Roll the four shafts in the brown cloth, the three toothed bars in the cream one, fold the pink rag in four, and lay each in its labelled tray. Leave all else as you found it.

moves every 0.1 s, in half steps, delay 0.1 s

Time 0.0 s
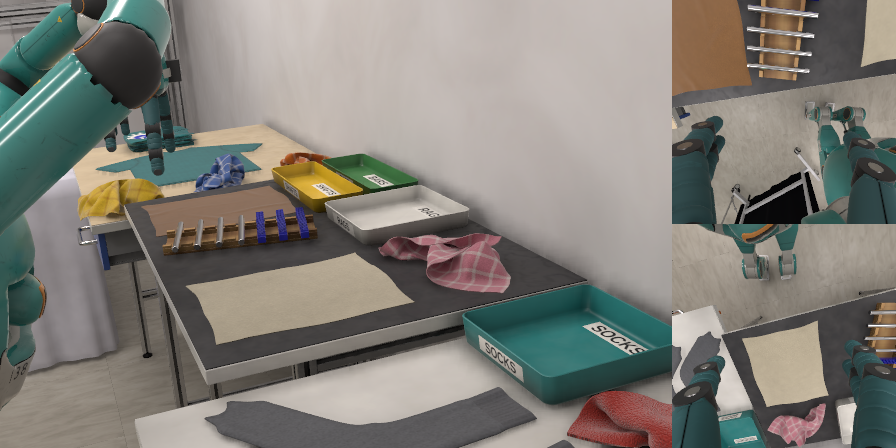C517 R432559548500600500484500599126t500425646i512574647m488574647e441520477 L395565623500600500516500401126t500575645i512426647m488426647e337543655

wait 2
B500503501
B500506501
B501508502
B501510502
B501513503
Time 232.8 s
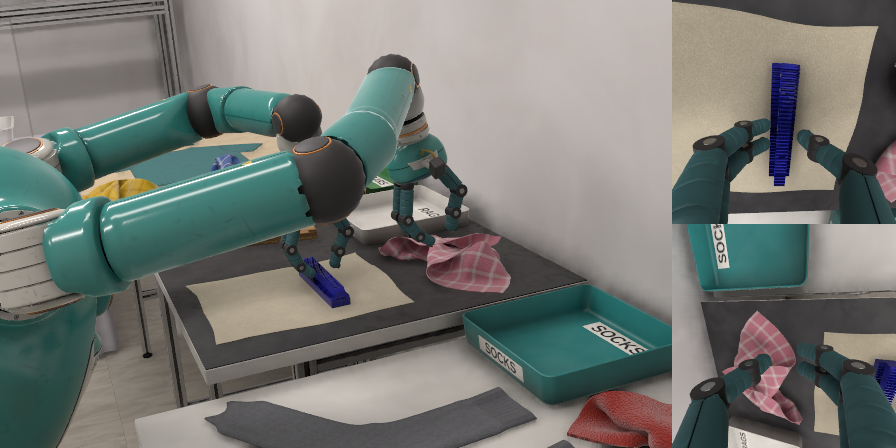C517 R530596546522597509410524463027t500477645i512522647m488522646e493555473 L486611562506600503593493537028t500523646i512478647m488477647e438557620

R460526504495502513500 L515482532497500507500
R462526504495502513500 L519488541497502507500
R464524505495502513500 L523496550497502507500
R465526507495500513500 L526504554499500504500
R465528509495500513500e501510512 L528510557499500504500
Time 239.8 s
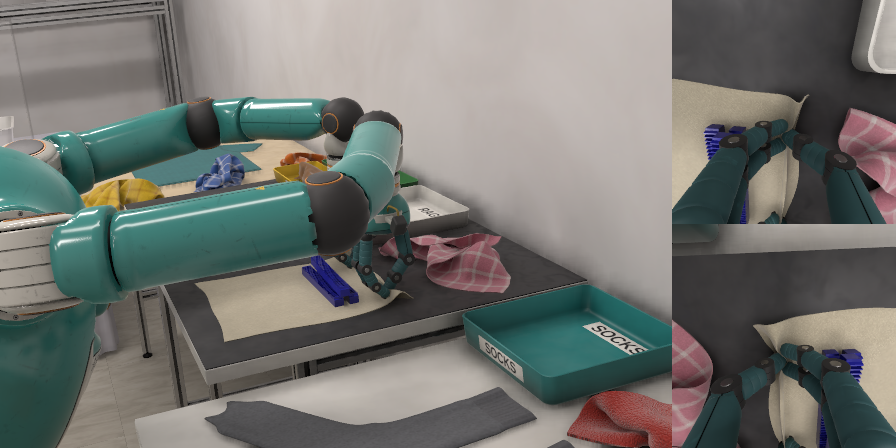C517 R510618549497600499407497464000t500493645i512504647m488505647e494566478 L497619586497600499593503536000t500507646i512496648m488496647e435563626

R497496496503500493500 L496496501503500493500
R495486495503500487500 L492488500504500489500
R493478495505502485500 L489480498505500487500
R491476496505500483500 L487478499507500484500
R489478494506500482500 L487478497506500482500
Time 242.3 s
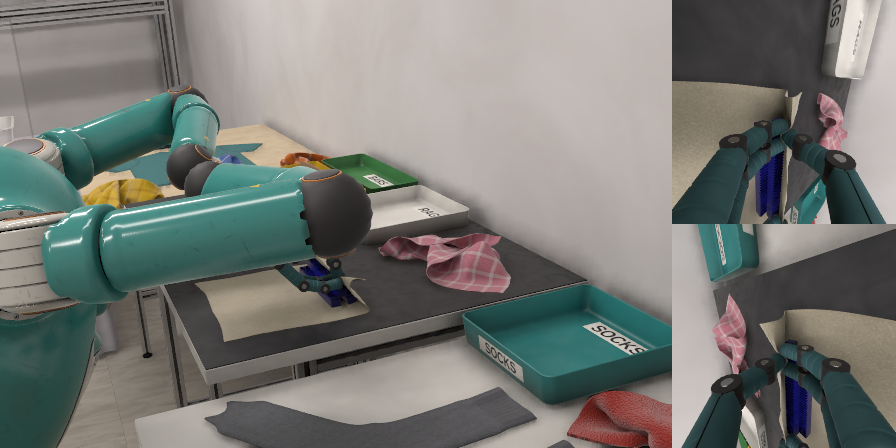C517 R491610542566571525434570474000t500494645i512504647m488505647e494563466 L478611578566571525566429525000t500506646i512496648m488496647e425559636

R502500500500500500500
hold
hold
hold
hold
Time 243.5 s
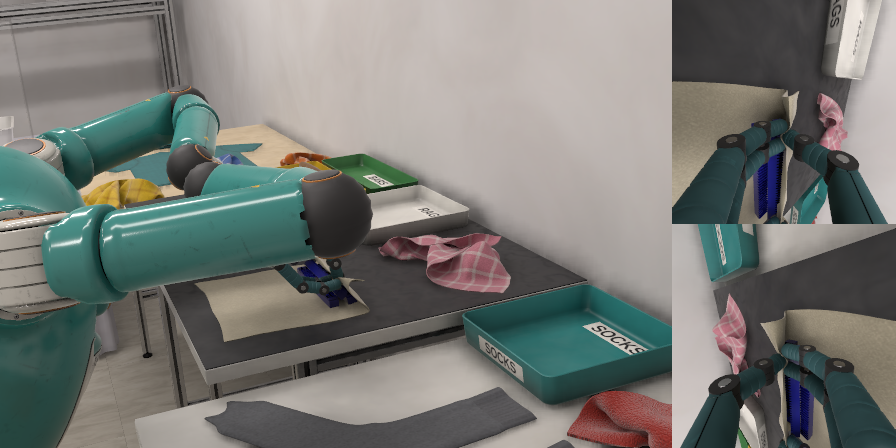C517 R491610541566571525434570474000t500492644i512507646m488508646e494563466 L478611578566571525566429525000t500508644i512494646m488493646e425559636

Rt500491501i500509501 Lt500509501i500490500m500491500
Rt500497500m500503500 L500500498t500503500
Ri500501500m500501500
hold
R498500500 L498500500
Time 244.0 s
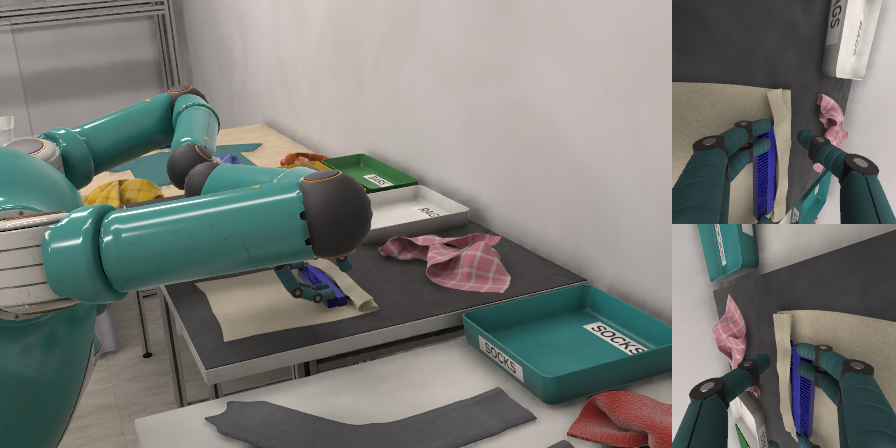C517 R491610541566571525434570474028t500477645i512522647m488522646e494563466 L478611578566571525566430525028t500523645i512478646m488478646e425559636

R498500498
R496498499 L496500499
R496498499 L495498497
R496496499e498488502 L495496497
R495494497e498486500 L493496497498500500500
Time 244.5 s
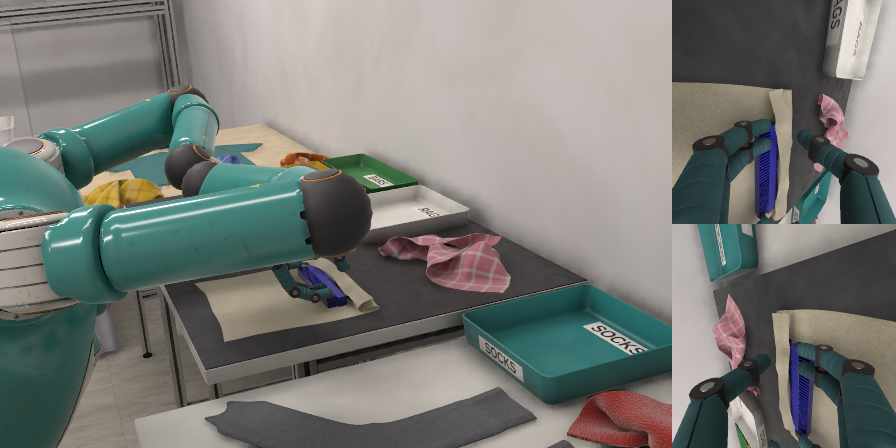C517 R490610541566571525434570474028t500477645i512522647m488522646e494563466 L477611578566571525567430525028t500523645i512478646m488478646e425559636

R493494497498500502500e498492502 L491494498497500505500
R489494496497502507500 L489492498498500509500
R485490495496502511500 L487490497496500511500
R480486494495500513500 L482486494495500513500
R476490493495500513500 L476490493495500513500
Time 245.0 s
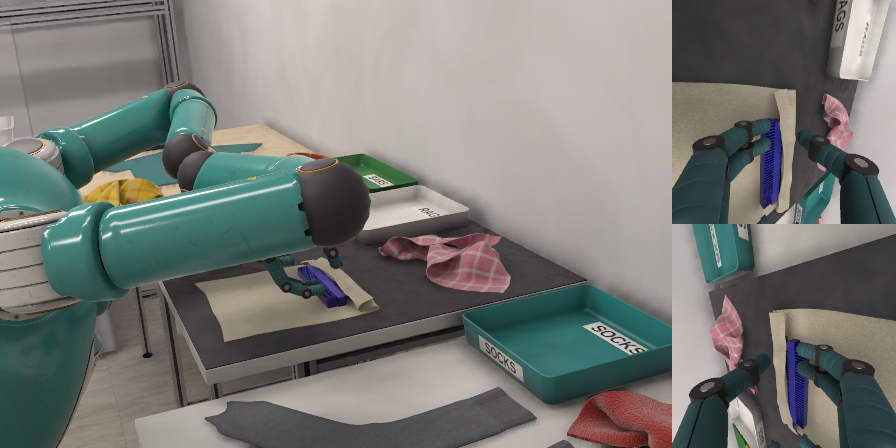C517 R487608540562575523430566473028t500477645i512522647m488522646e494560467 L474609577561576523571435527028t500523645i512478646m488478646e424557637

R474492493493500516500 L472494494495500515500
R472496492492500522500 L470496494492500522500
R468500492491500526500 L470498492491500526500
R463502491491500526500 L465500491491500526500
R461502490489500527500 L461502492491500526500
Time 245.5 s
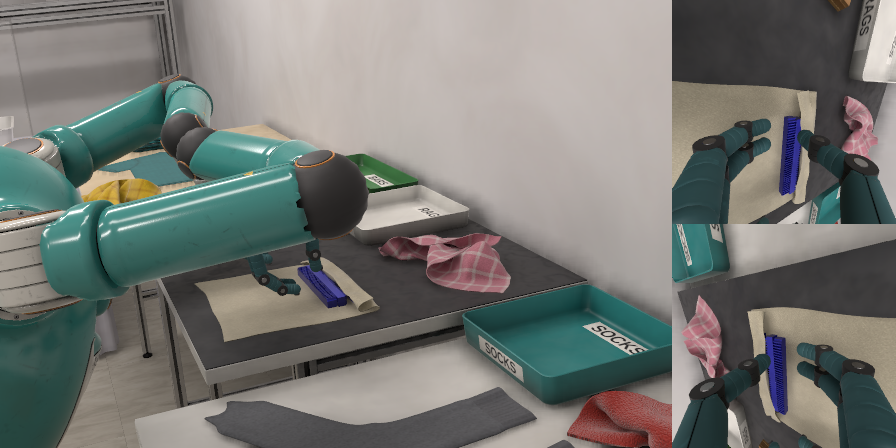C517 R479607538546587517419549469028t500477645i512522647m488522646e494558466 L466608575546587518582451531028t500523645i512478646m488478646e422554637

R459502488489500527500 L460502492489500527500
R459502490489502527500 L459502490489500527500
R461504490489502527500 L461504492491500526500
R465506491491500524500 L466506493491500526500
R467510491492500522500 L468508492492500522500
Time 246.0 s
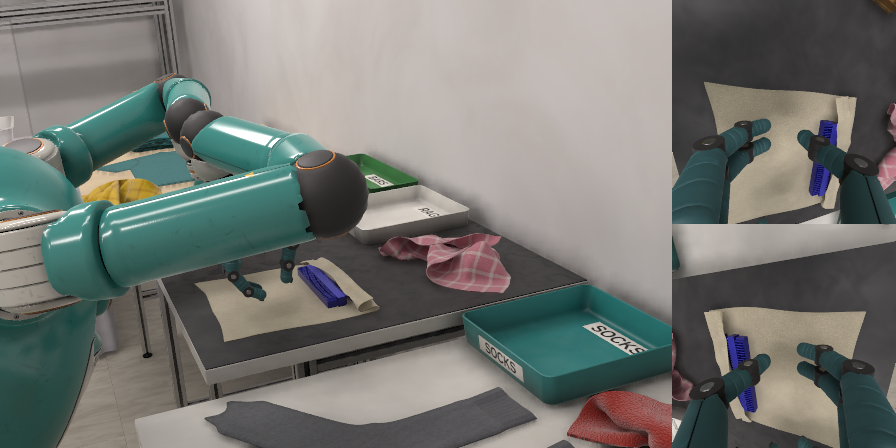C517 R468608535524597508409525466028t500477645i512522647m488522646e494558468 L455609572523597509591475534028t500523645i512478646m488478646e420553639

R467514491492500520500 L467512491492500520500
R467518491494500520500 L467518491492500520500
R472518494494500520500 L474520491494500520500
R480520494492500520500 L480520494494500520500
R487518495493500516500 L485518495494500518500e500506500
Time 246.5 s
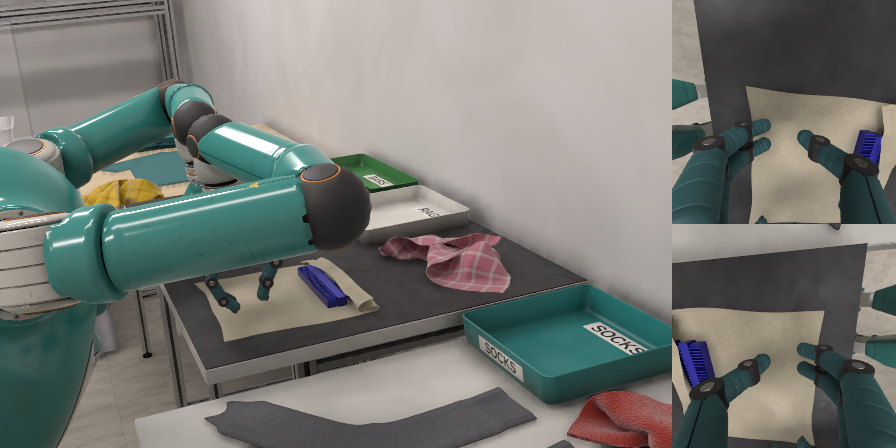C517 R459612532505600502406506465028t500477645i512522647m488522646e494562469 L446613570505600502594495535028t500523645i512478646m488478646e420556639

R491516496496500511500 L489516496496500511500e500506502
R493516497 L493514497499500504500e502510502
R496514499499500504500 L496514499499500504500e501512504
R498512500 L498512500e501506504
R500506500
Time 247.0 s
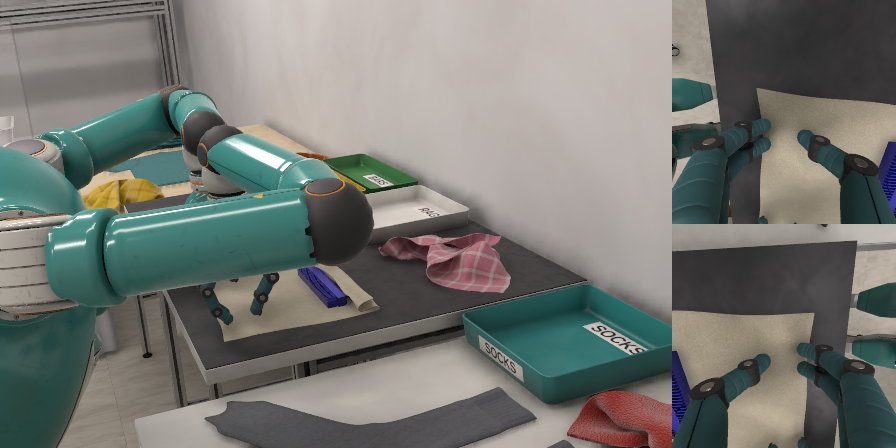C517 R457616531497600499406497465028t500477645i512522647m488522646e495566468 L444617569496600499594504535028t500523645i512478646m488478646e420559640

hold
hold
R507486503499500504500 L509486502498500502500
R518472506497500507500 L518472506497500505500
R531466512496500509500e499482496 L530466508495500507500
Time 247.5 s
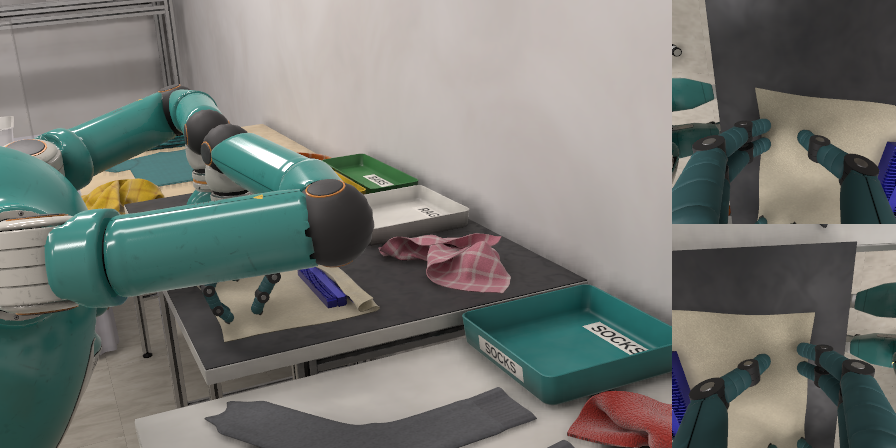C517 R458614532495600498406495465028t500477645i512522647m488522646e495566468 L445615569495600498593505535028t500523645i512478646m488478646e420559640

R540470516496500511500e498484500 L542470507496500509500
R549474520496500509500 L553474507496500511500
R554478523496500509500 L559478508496500511500
R557480527496500509500 L563480507496500509500
R559484528496500509500 L565482507496500509500
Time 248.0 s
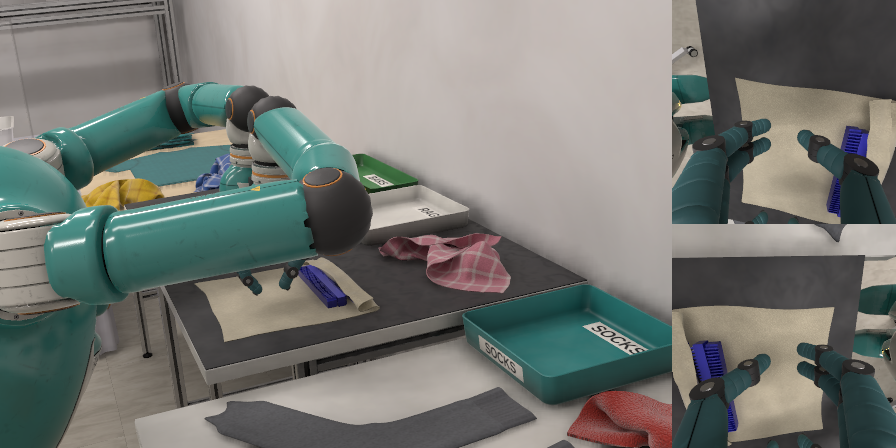C517 R470607537486599494407485466028t500477645i512522647m488522646e495563469 L457608571486599494593515535028t500523645i512478646m488478646e423557637

R561488526496500509500e498490521 L565486509498500511500
R561492526496500509500e496478521 L567490508498500511500
R563496526496500511500e496482529 L568496510496500511500
R563500526497500513500e495486536 L566500513494500511500
R565504525495500513500e493488544 L567504519495500513500e530496459
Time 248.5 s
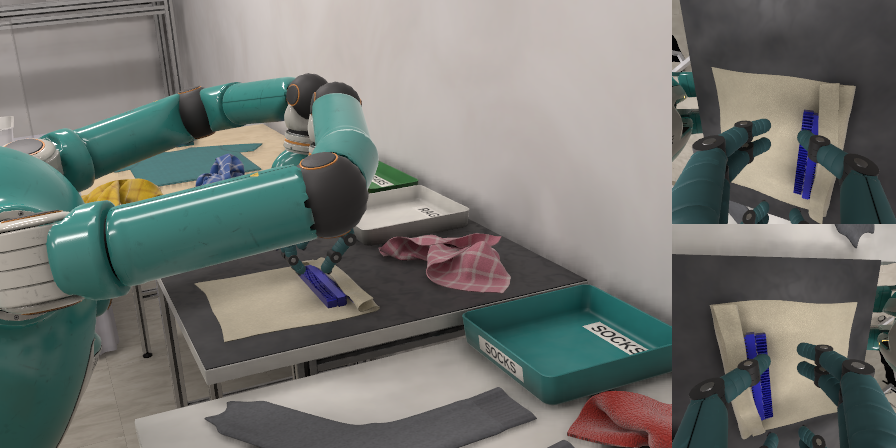C517 R486604544475596491410474466028t500477645i512522647m488522646e494560476 L475605574475596491590526534028t500523645i512478646m488478646e432559629

R564508523495500513500e491496553 L564508523495500515500e533488454
R551520520495500513500e490500549 L552516522497500513500e526498458
R535528513496500509500e491502537 L536526515498500509500
R520530508 L520532508
R509532502500500500500 L509532504
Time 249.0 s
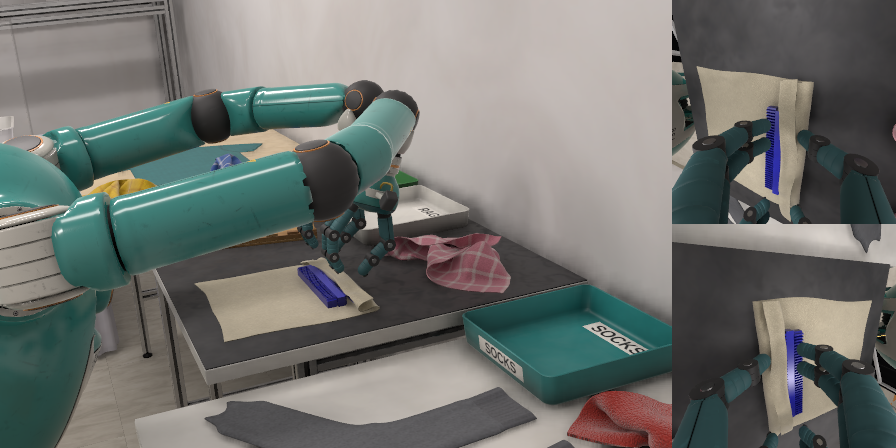C517 R499608549464593487413462467028t500477645i512522647m488522646e491559488 L488609579465593487587538532028t500523645i512478646m488478646e440559618

L502516502500498500500
R502504500
R500500500 L500500500
L500500500500500498500
hold
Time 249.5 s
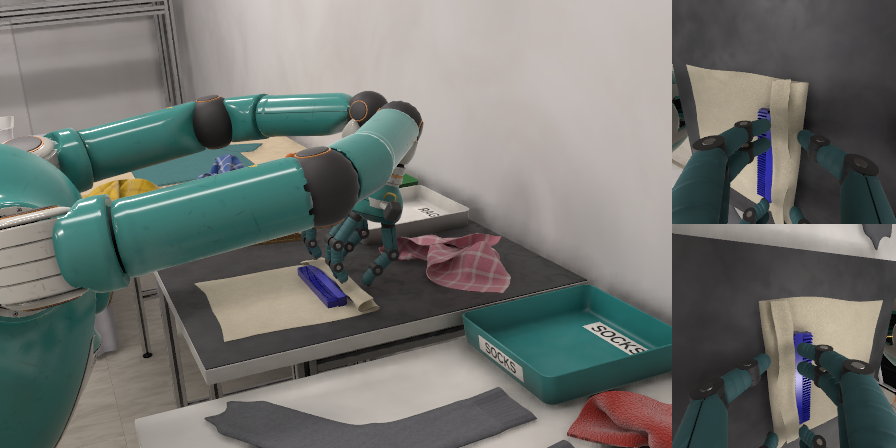C517 R499612549465593487413462467028t500477645i512522647m488522646e491561489 L488613579465593486586538533028t500523645i512478646m488478646e441562617

hold
hold
R496500499 L496500499
R491500498 L491500496
R489500496 L489500496
R489500496 L489500496
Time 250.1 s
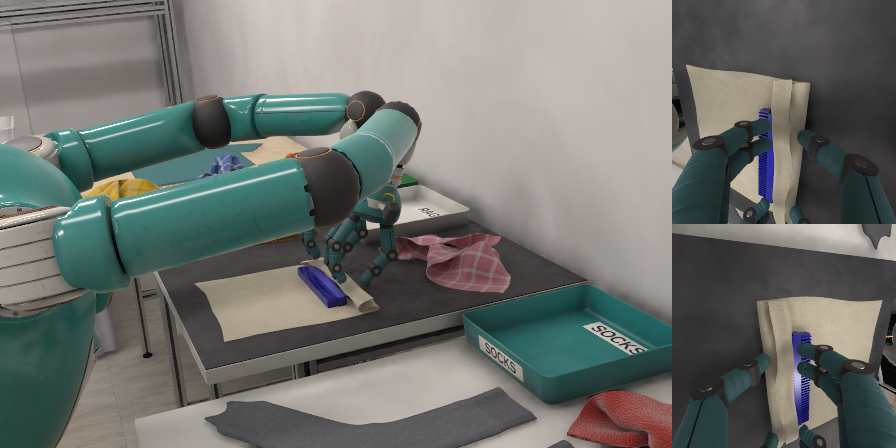C517 R498612549465593487413462467028t500477645i512522647m488522646e492561488 L488613579465593486587537533028t500523645i512478646m488478646e440562618

R489500496 L489500496
R489498496 L489500496
R489498496 L489500496
R489498496 L489498496
R489498496 L489498496
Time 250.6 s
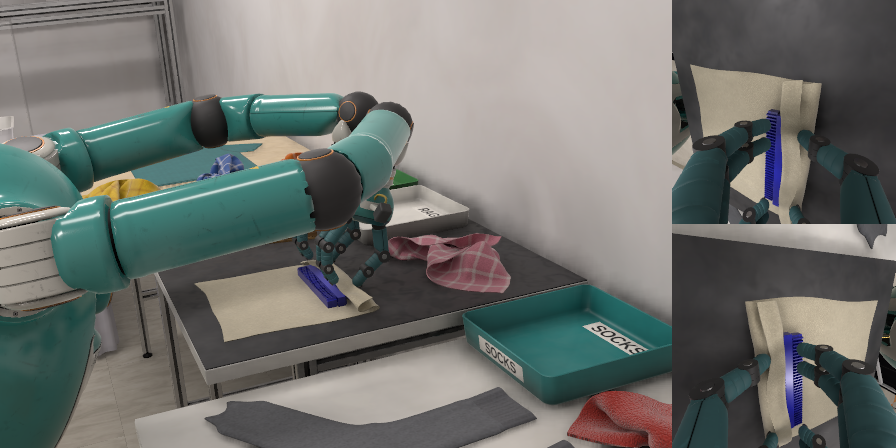C517 R495612548465593487413462467028t500477645i512522647m488522646e492561486 L485613578465593486587537533028t500523645i512478646m488478646e439562620

R489496496 L489498496
R489496496 L489498496
R489498496 L491498496
R491500496 L491498494
R491500496 L489498494
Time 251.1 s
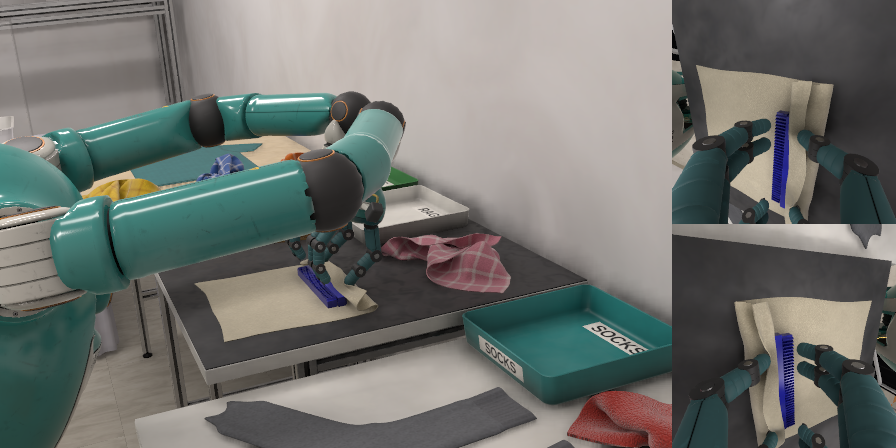C517 R492611547465593487413462467028t500477645i512522647m488522646e493561484 L482612577465593486587537533028t500523645i512478646m488478646e437562622

R489500496 L489500496
R489500496 L489500498
R489500496 L489500496
R489498496 L489500496
R489500496 L489500496
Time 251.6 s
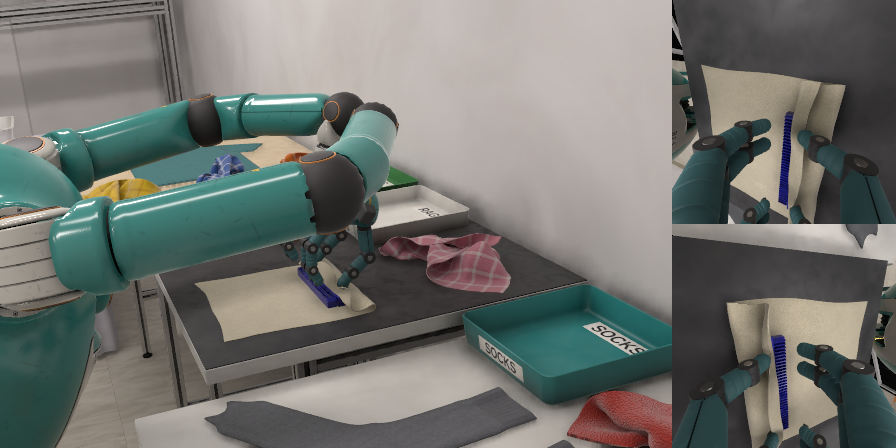C517 R490611546465593487413462468028t500477645i512522647m488522646e493561482 L479612575465593486587537533028t500523645i512478646m488478646e436562624

R489500496 L489500496
R489500496 L489500496
R491500496 L489500496
R491500496 L489500496
R489500496e500494492 L489500496
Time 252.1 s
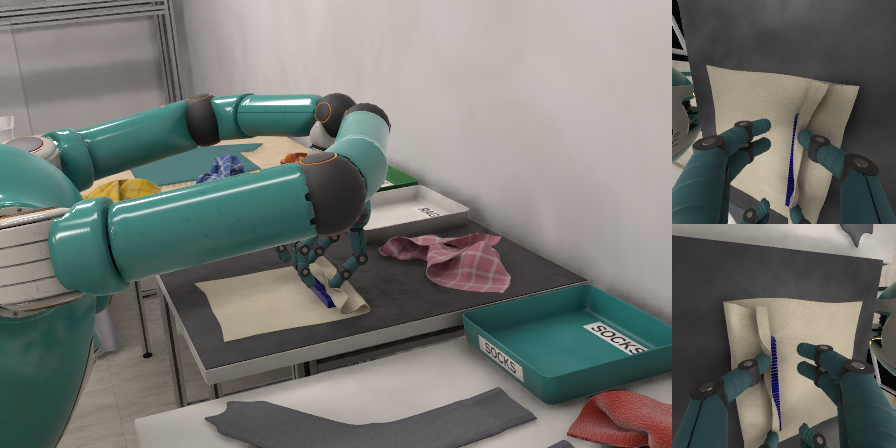C517 R487611545465593487413462468028t500477645i512522647m488522646e493561480 L476612574465593486587537533028t500523645i512478646m488478646e435562625

R489500496e501492494 L491500496e496494503
R489500496 L489500496e496488503
R489498496 L489498496e496488503
R489502494 L489502496e497504505
R489502496 L489500496e500504502
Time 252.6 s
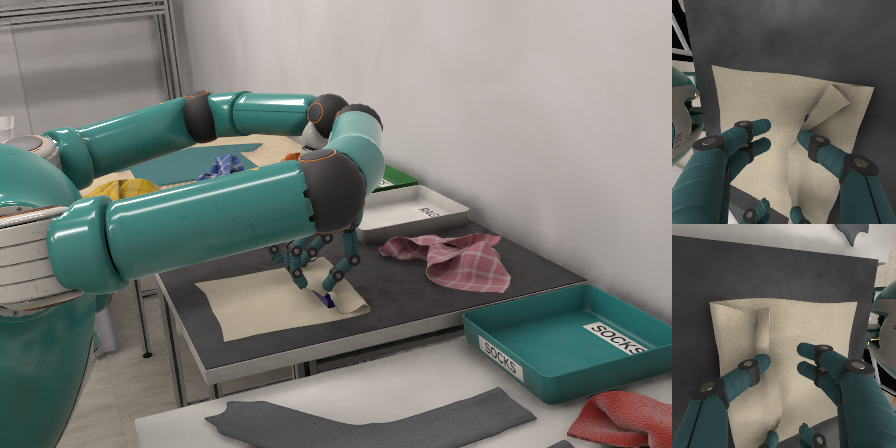C517 R484611544465593487413462467028t500477645i512522647m488522646e493560479 L473612573465593486587537533028t500523645i512478646m488478646e434561627

R489502496 L489502496
R489500496 L489502496
R491502496 L491502498
L496502499
hold
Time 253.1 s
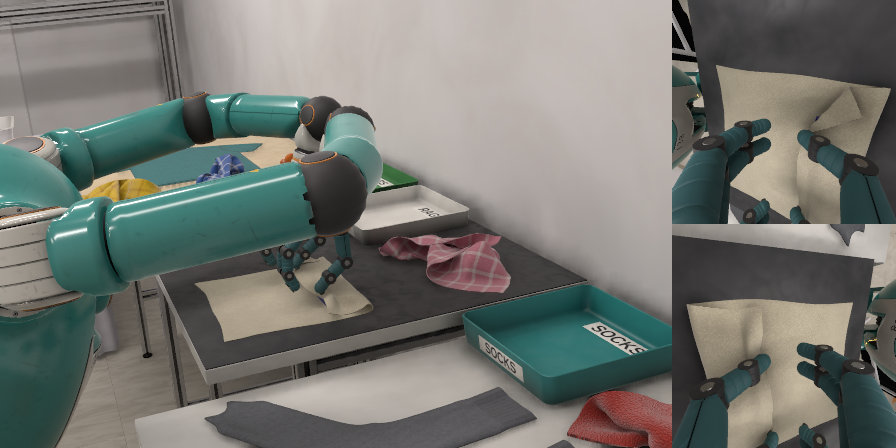C517 R481611542465593486413462468028t500477645i512522647m488522646e494560477 L470612572465593486587537533028t500523645i512478646m488478646e433561628

hold
hold
hold
R487496497503498495500 L487496497504500497500
R472492494504498491500 L472492492505502493500
R459490488505500487500 L459490490505502487500
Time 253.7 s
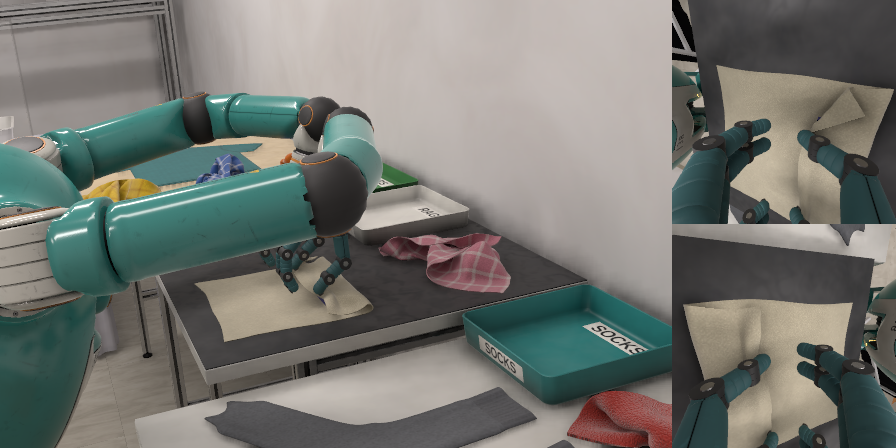C517 R480611542466593487413463467028t500477645i512522647m488522646e494560476 L469612572466593487587537533028t500523645i512478646m488478646e433561628

R452494484507500484500 L451494492507500484500
R450500478507500484500 L446500495506500482500e469478529
R451506471506500482500 L444506497506500482500
R453508469508502482500e497484468 L444510497506500482500
R455512471508502482500e497484474 L446512497506500480500
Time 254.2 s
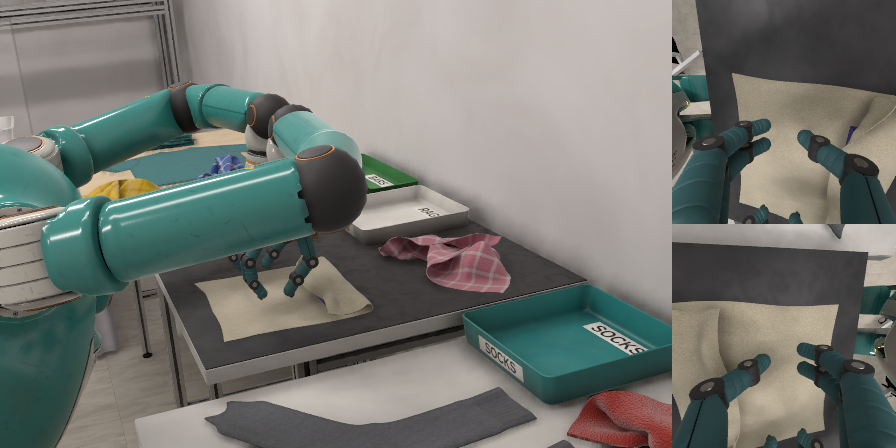C517 R468611537480598492409479465028t500477645i512522647m488522646e494557469 L457611570480598493591521534028t500523645i512478646m488478646e425557635

R456518477507500484500e497486486 L450516496506502482500
R460522484505500485500e498494502 L456520497505502485500
R470520492504500489500 L469522496504500489500
R481516496503500493500 L481518498503500493500
R491510498 L493512497
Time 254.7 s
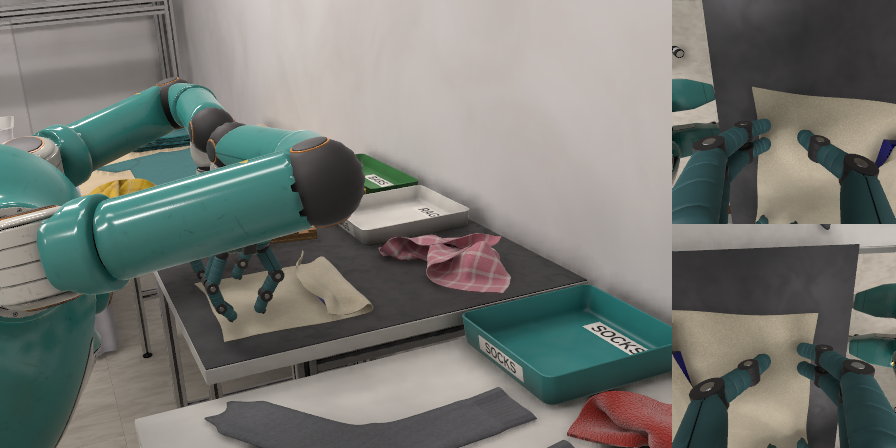C517 R458615532495600499406495465028t500477645i512522647m488522646e493554466 L445616569495600499594505534028t500523645i512478646m488478646e420556639

R498504498 L498504498
R500502500500500500500 L500500500500500500500
hold
hold
R502500500 L502502500
R502502502 L502504502
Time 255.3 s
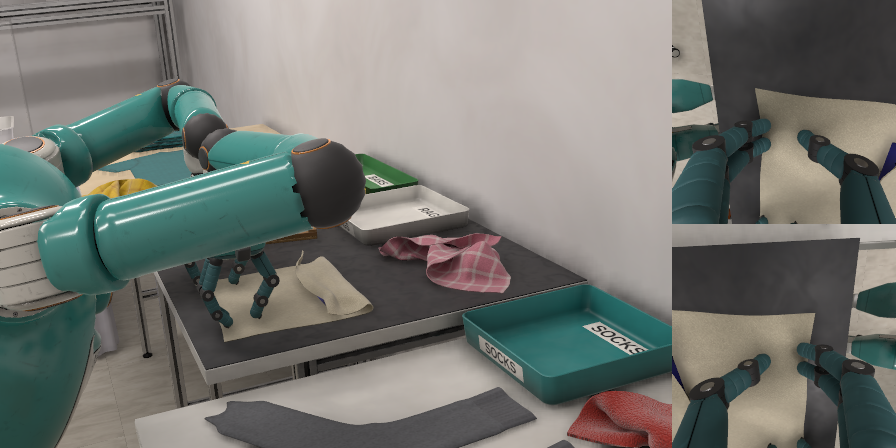C517 R457617531497600499406496465028t500477645i512522647m488522646e493554467 L444617569496600499594504534028t500523645i512478646m488478646e420556639

hold
hold
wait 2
R500502500 L500502500
R500506500 L500506500
R500506500 L500508500
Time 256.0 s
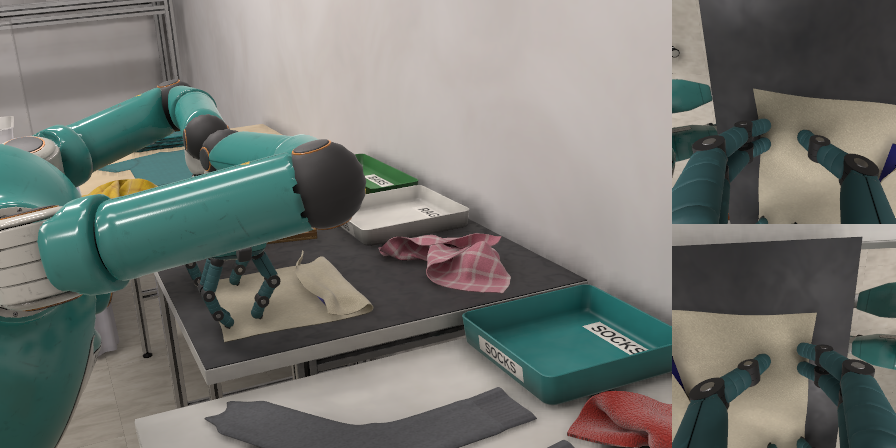C517 R457617532497600499406496465028t500477645i512522647m488522646e493555467 L444618569496600499594504534028t500523645i512478646m488478646e420556640

R500506500 L500506498
R500506500 L500506498
R500506498
hold
Lt500497499i500503499m500503499
Rt500500501 Lt500493499i500506499m500506499
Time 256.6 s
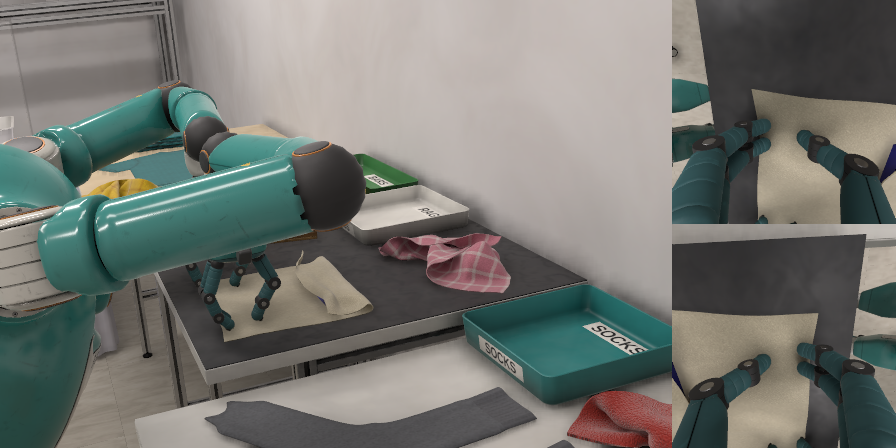C517 R457618532497600499406497465027t500477645i512522647m488522646e493555467 L444619569497600499594503534027t500523645i512478646m488478646e420557639

Lt500492498i500507498m500507498
Lm500505499
Rt500499501 Lt500497500i500503500
Lt500501501i500500501m500500501
Lm500499501
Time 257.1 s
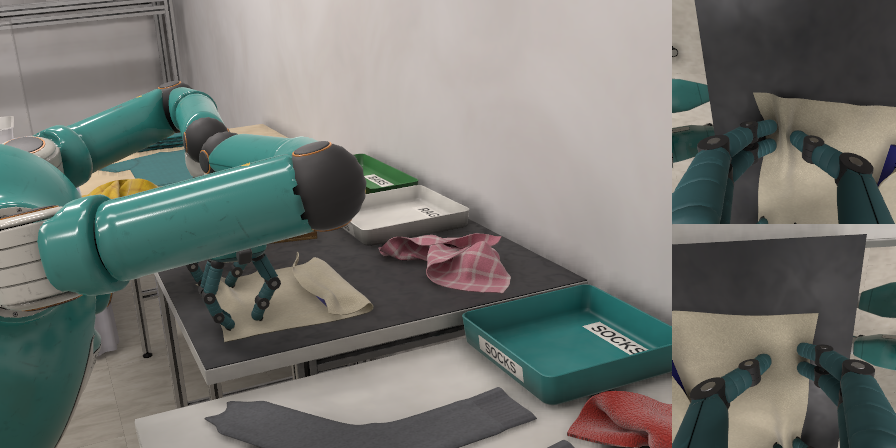C517 R457618532497600500406497465027t500477645i512522647m488522646e493555467 L444619569497600499594503534013t500515643i512485645m488485645e420557639

Lt500502501m500499501
Rt500505500i500495500m500495500 Lt500499500i500502500m500501500
L500504500t500494499i500505499m500505499
Rt500505500i500495500m500495500 L500506500t500490496i500508497m500508497
Rt500504500i500495500m500495500 Lt500490497i500508498m500508498
Rt500504500i500495500m500495500 Lt500493498i500506499m500506499
Rt500504500i500495500m500495500 Lt500496499i500504499m500504499
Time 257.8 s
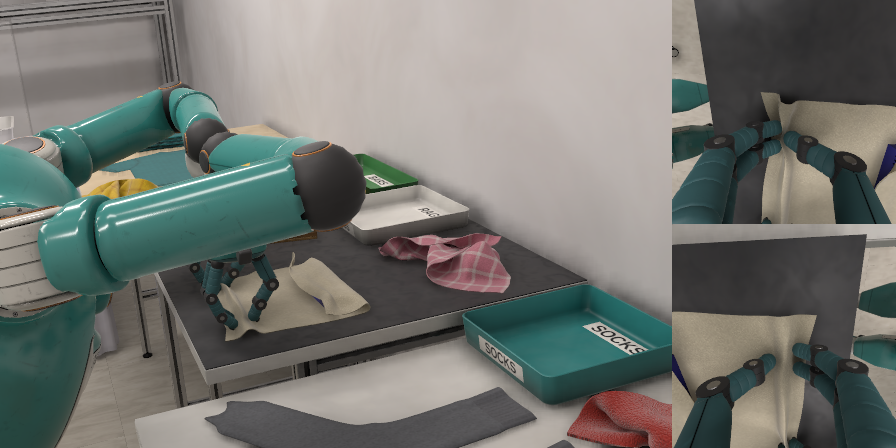C517 R457618532497600499406497465016t500483645i512516647m488516647e493555467 L444619569496600499594504534000t500507641i512492643m488492643e421557639

Rt500504501i500495500m500495500 L500504502t500495499i500505499m500505499
Rt500503501i500495500m500495500
Rt500504500i500495500m500495500
Rt500504500i500495500m500495500 L500506500t500494498i500506499m500505499
Rt500504500i500495500m500495500 Lm500506499
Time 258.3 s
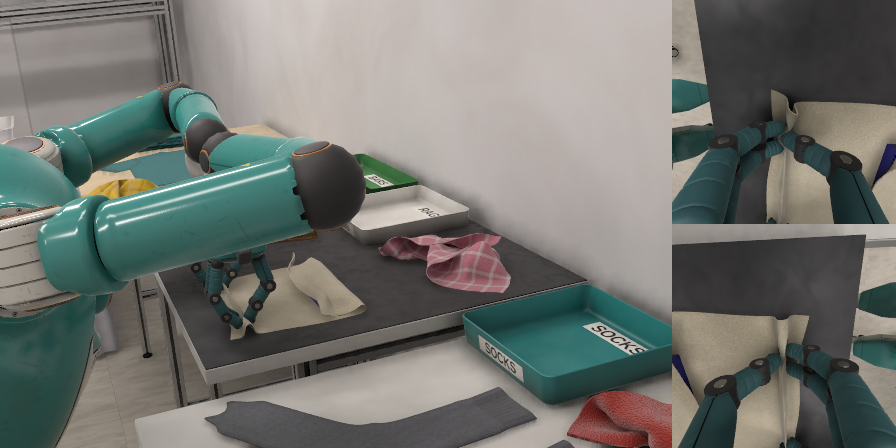C517 R457618532497600499406497465003t500489645i512509647m488509647e493555467 L444619569496600499594504534000t500506642i512493644m488493643e420557639

Rt500504500i500495500m500495500 Li500506498
Rt500504500i500495500m500495500 L500506502t500493497i500506498m500506498
Rt500499500i500495500m500495500 Lm500506498
R500506500t500506498i500495498m500495498
Rt500513494i500491495m500490495 L500504502i500507498
R502506500t500518492i500488494m500488494
Rt500517492m500487494 L500506502t500492497
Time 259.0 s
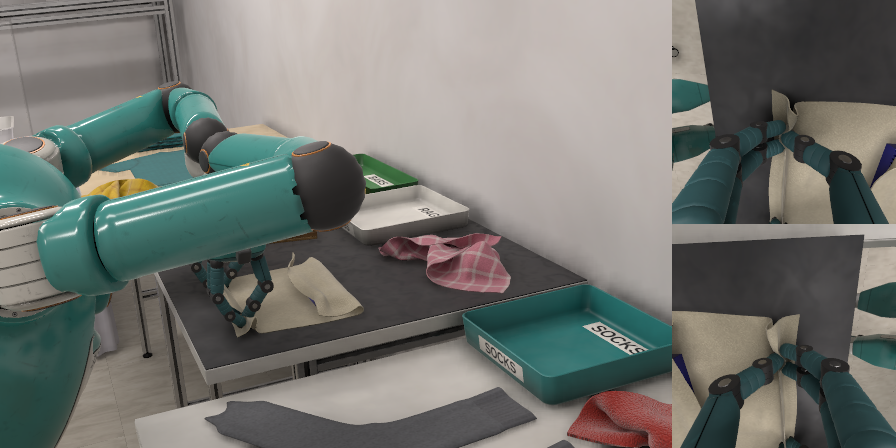C517 R457618532497600499406497465000t500491646i512504647m488504647e493555467 L444619569496600499594504534000t500506642i512494644m488494644e420557639

Lm500507498
hold
Li500507497
L500506502t500491496
Li500508497
hold
Lm500508497
L500504502
hold
L500506502
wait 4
R502494500 L500494502
R502482500500502498500 L502482502502500498500
R506468501 L505468503
R509460502500500498500 L507460503502500498500
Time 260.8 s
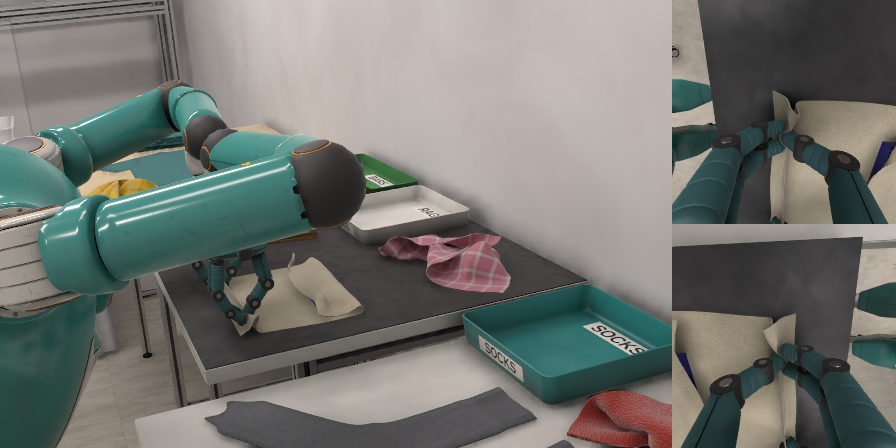C517 R457616532497600499406497465000t500492646i512504647m488504647e493554467 L444617569497600499594503534000t500506643i512494645m488494645e420556639

R513458503500500498500 L513458503500498498500
R517458505 L516458507502498498500
R522460506500500498500 L518460506502500498500
R524462507501500496500 L522462508
R526464507 L524464509500500498500
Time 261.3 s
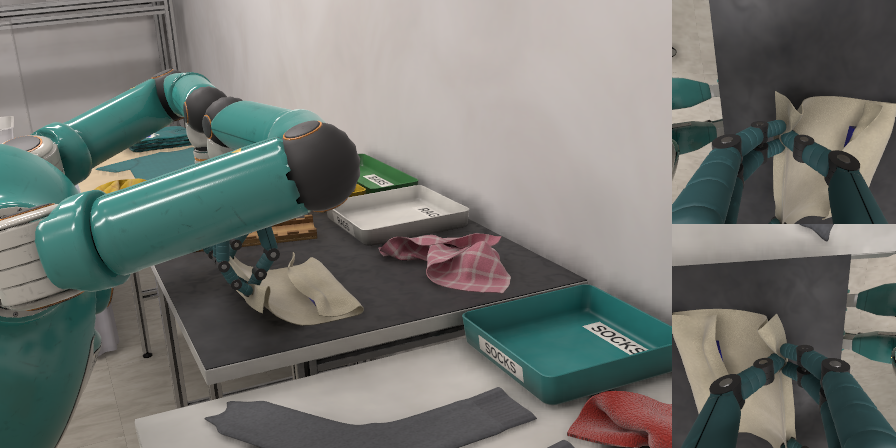C517 R461605533499600500406499466000t500492646i512504647m488504647e492549466 L448606570499600500594500535000t500506643i512494645m488494645e419551639

R528466508e493478497 L528464508
R531468510500500498500e496484499 L531468510502500498500
R533472511e496486501 L531472512
R535478513502500498500e496490503 L533476511502500498500
R537480513501500496500e498494502 L535478511501500496500
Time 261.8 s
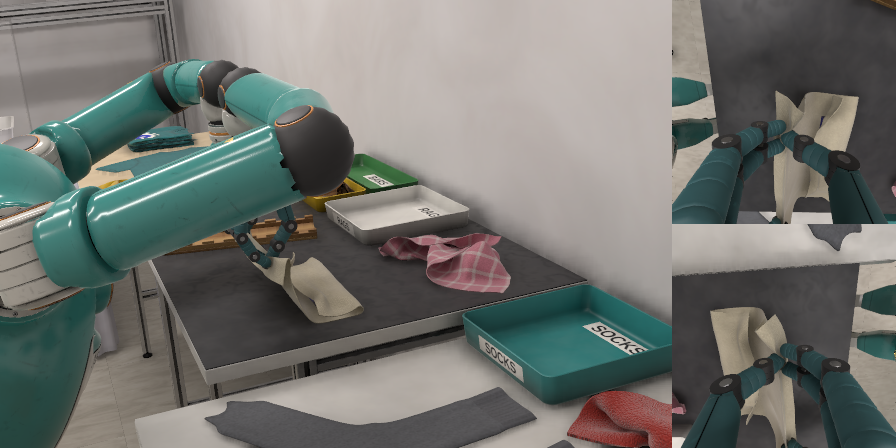C517 R469596536501600500406501465000t500492646i512504647m488504647e491545466 L455597573501600501594499535000t500506643i512494645m488494645e419548638

R539484512 L537482513
R540484514502500498500 L540484514502500498500
R542488514501500496500 L542488516501500496500e507496492
R542490514 L542490516e507496492
R542496514501500496500 L542494514501500496500e510498490
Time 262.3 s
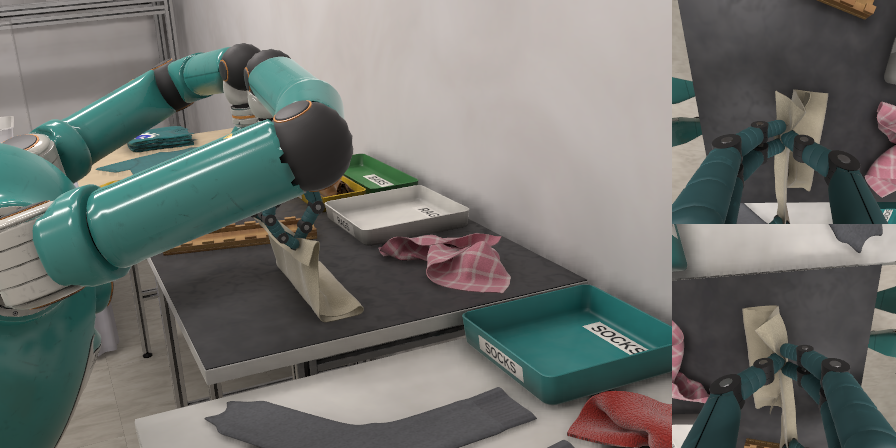C517 R479592539504600501406504465000t500492646i512504647m488504647e491544467 L466593576504600502594496534000t500506643i512494645m488494645e421546636

R544500513 L542500514e510498490
R544506513501500496500 L544504513501500496500e511504492
R542508514 L544508515501500496500e512508491
R540512514501500496500 L540512514501500496500
R540514514 L538514515501500496500
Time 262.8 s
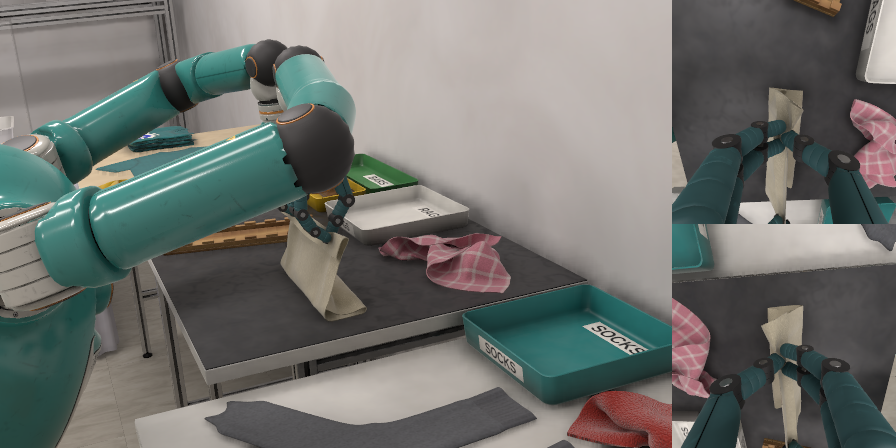C517 R491592543506600502406507465000t500492646i512504647m488504647e491545469 L477593580506600502594493534000t500506643i512494645m488494645e424547633

R537520513501500496500 L535518513501500496500
R535524511503500495500 L535524511501500496500
R531530510503502495500 L533530509501500496500
R529534510501500496500 L531534510501500496500
R526536509501500496500e503512504 L524538509501500496500
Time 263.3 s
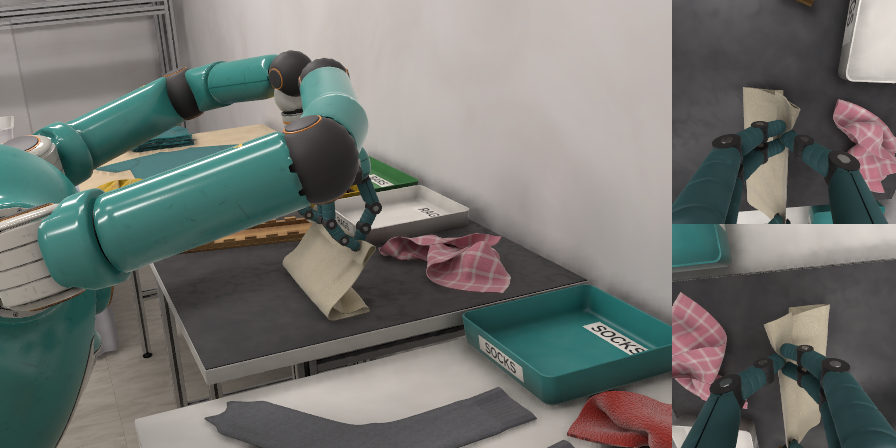C517 R500598546510599504407510466000t500492646i512504647m488504647e492549471 L487598584510599503593490534000t500506643i512494645m488494645e427551632

R522538508501500496500 L520538508503500495500
R517540505503500495500 L517540505503500495500
R515544503503500495500 L515542503501500496500
R511542502503500495500 L511542502501500494500
R507540503501500496500 L507542503e499514504
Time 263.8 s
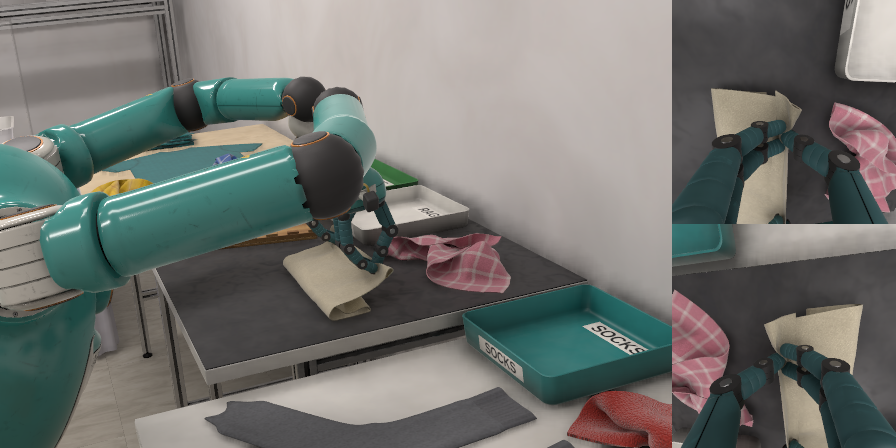C517 R506608548513599505407514466000t500492646i512504647m488504647e493554472 L493609586513599505593486534000t500506643i512494645m488494645e429556632

R502534502501500496500 L502534502501500496500
R502522500 L500522500
R500510498 L500510500
R500504498
L500500500
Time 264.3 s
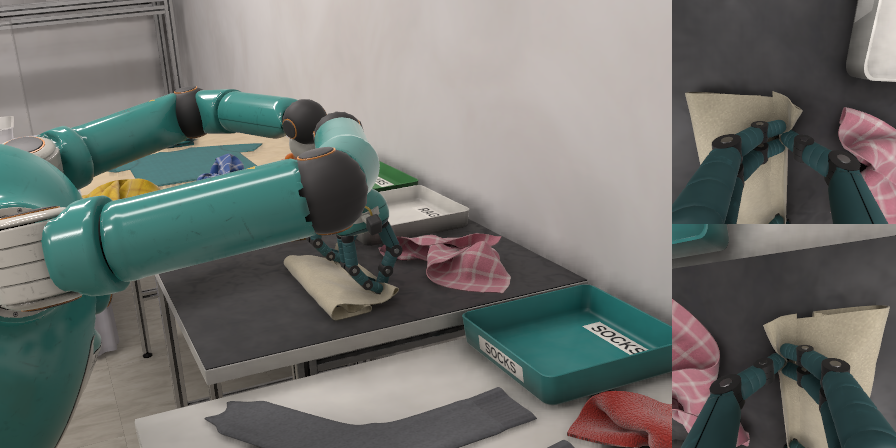C517 R507616549516598506407517466000t500492646i512504647m488504647e494558472 L493617586516598506592483534000t500506643i512494645m488495645e428559633

hold
Rt500516492i500488494m500488494
Rt500507495i500496496m500496496 Lt500498499i500501499m500501499
R500502500t500491499i500512499m500512499 L500502500t500512501i500488501m500488501
Rt500480500i500522500m500521500 Lt500522502i500479501m500479501
Rt500478501i500523501m500523501 Lt500522503i500480502m500479502
